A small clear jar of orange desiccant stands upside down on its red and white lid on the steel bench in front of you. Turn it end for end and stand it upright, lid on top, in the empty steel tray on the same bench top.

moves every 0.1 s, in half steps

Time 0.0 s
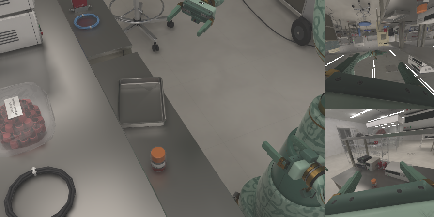C547 R514692527445507417417486554110e611662583 L583726429451508587416470455110e654674413

R500500500500500500489
R501500499501498501500 L491498492493504505500
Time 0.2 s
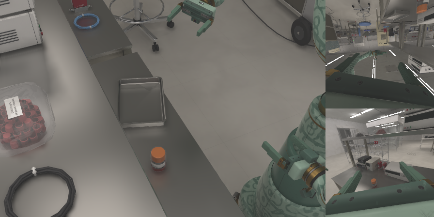C547 R514692527445507417417486553099e611662583 L583726429451508587416470456110e654674413

R500500497503496503500 L476496482481510513500
R497502495504494504500 L461494471466516521500
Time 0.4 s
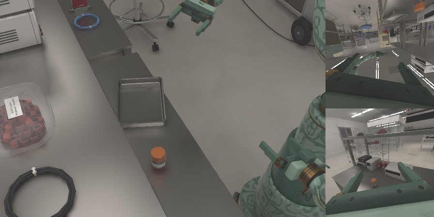C547 R514693527447507416416484552099e610662583 L580725427455513588416461462110e652673412

R497504492506492505500 L450494463456520525500
R497502492506490508500 L445496460451522529500
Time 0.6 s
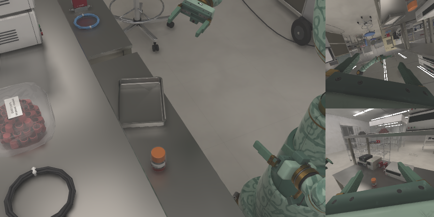C547 R514693525449508414415481549099e609662583 L574725423460523589418448476110e647671408

R497502492508490509500 L447498461451524531500
R498502490509490508500 L451498462451524531500
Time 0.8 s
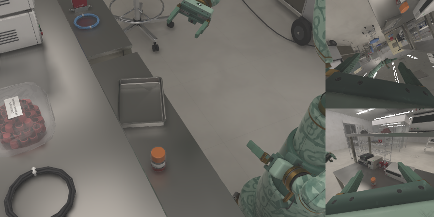C547 R513693525452509413414477545099e607661583 L569725419464534587424436493110e641667405

R499504489510488509500 L452500463449524530500
R499504492510486509500 L452502463449522530500
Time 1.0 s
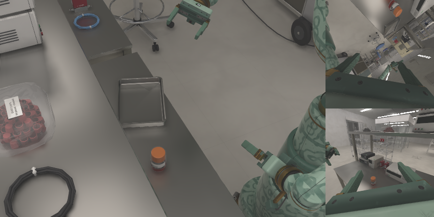C547 R513694523456510411413472540099e605661583 L564725415467545583431428512110e637665403

R498504490510486509500 L453502466449522530500
R498504490510486509500 L456504469449522530500
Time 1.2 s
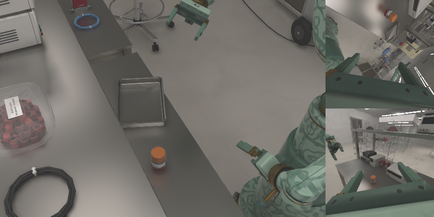C547 R513694522460512409412468535099e602660583 L559725412469556576441425531110e633662402

R499502492509486511500 L457504470449522530500
R501502493509488511500 L461506471451522531500
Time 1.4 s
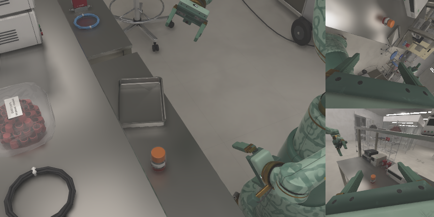C547 R513695522464514408412464529099e599659583 L555726409468566568453426549110e632661402

R501502493510488509500 L463506473451522531500
R501502493510486509500 L463506475451522531500
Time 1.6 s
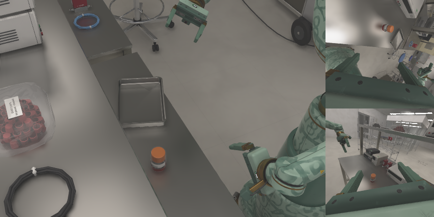C547 R513695521467516407412459524099e598659583 L551727406465573559466432565110e631661402

R500502494510488509500 L465508477451522531500
R500504494509488508500 L466510481451522531500
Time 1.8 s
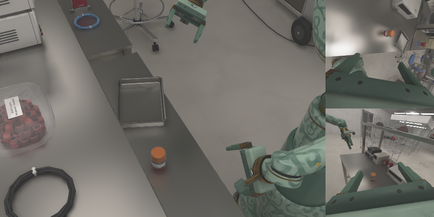C547 R513695520471518406412456519099e595658583 L547728403461578549479441578110e632662403

R501502496509490508500 L471510482449522530500
R501500496506490508500 L472510483449522530500
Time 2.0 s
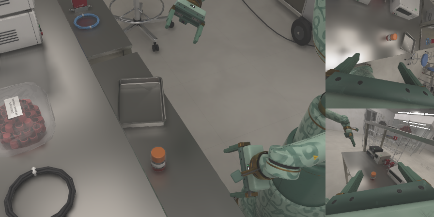C547 R513696520474520406413453514099e594657583 L544729402457582537492455589110e633663404

R503500497506492508500 L472510486451522531500
R503502497506492505500 L475512489452522530500
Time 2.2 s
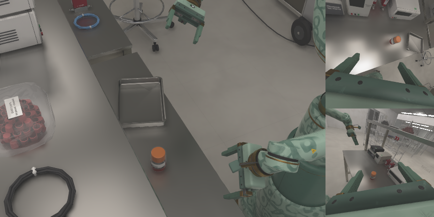C547 R513696519476522405414450511099e592656583 L541730400450582527504471596110e634664404

R501502496506492505500 L480512493456520528500
R500500497504494504500 L484510494462518525500
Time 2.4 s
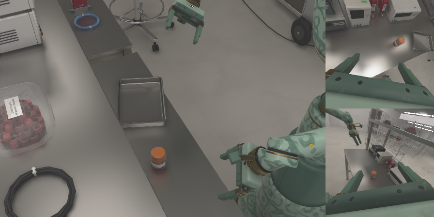C547 R513696519478523405415448507099e591656583 L539731399444581518514487598110e636665405

R501500499504494504500 L490510496470514519500
L494504498481508513500
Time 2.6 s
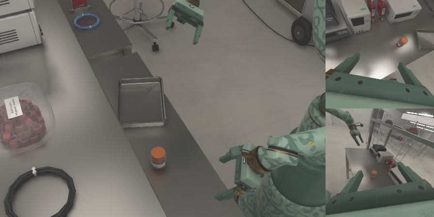C547 R513696519480524405415447505099e590655583 L538732399440579513519498598110e638666406

hold
hold
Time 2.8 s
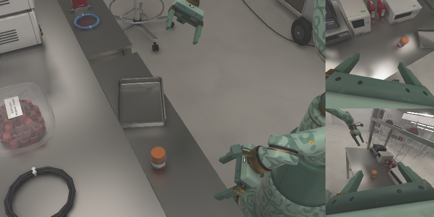C547 R513696519480524405415447505099e590655583 L537732399439578512520500598110e638667406

hold
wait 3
Re502504504 Le503508500
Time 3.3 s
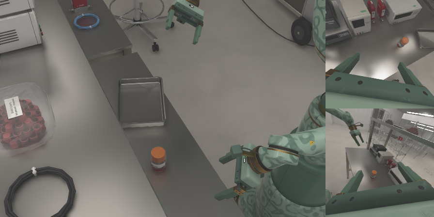C547 R513696519480524405415447505099e590655583 L538732399439578512519500598110e638667406

hold
Re503510508 Le506516500
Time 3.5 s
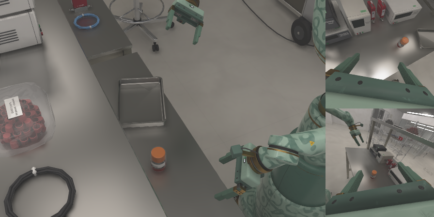C547 R513696519480524405415447505099e590656584 L538732399439578512519500598110e639668406

Re503510508 Le507518498
Re503514508 Le507522498
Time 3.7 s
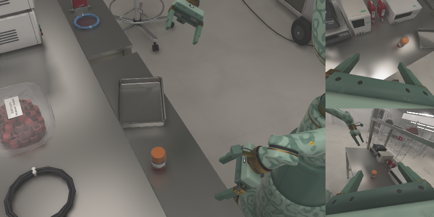C547 R513696519480524405415447505099e591657585 L538732399439578512519500598110e639670406

R500496500e502512510 Le505520497
Re504514511 Le507524498
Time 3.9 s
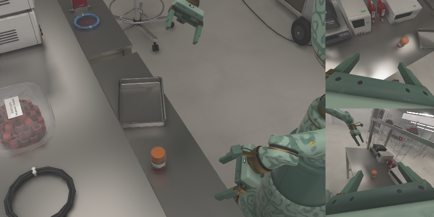C547 R513696519480524405415447505099e591658586 L538732399439578512519500598110e640672406

Re504514511 Le507526498
Re504516511 Le507528498
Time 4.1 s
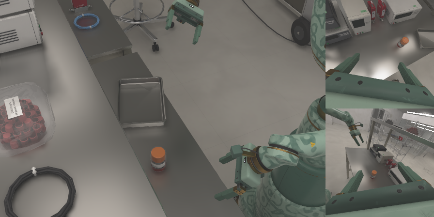C547 R513696519480524405415447505099e591660587 L537732399439578512519500598110e641675406

Re502518513 L501498499e507530495
Re504518514 Le507532495
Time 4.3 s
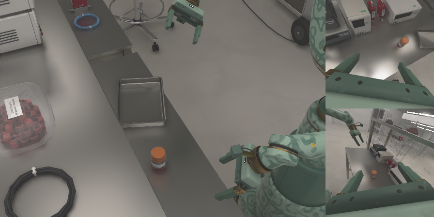C547 R513696519480524405415447505099e591662588 L538732399439578512519500598110e641678405

Re502520515 Le505534497
Re501520514 Le504534496
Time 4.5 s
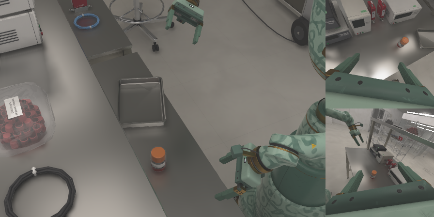C547 R513696519480524405415447505099e592664590 L538732399439578512519500598110e642681405

Re501522514 Le504536496
Re501522514 Le502538494
